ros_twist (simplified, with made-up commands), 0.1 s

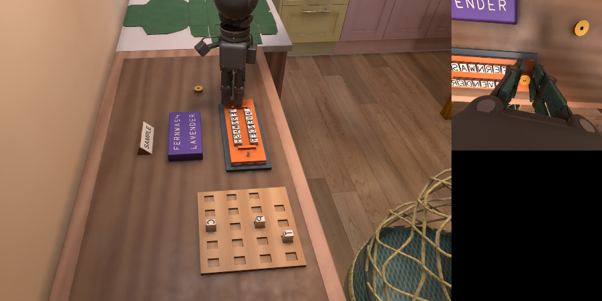R 723 -91 60, 0 1 -100, 2 -100 -1, 21. Camera 630 606 555, 11 -71 -70, -99 -16 1

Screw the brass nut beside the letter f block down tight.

twist: {linear: {x: -0.008, y: -0.012, z: 0.000}, angular: {x: 0.00, y: 0.00, z: -0.36}}
gripper: {position: 0.000}
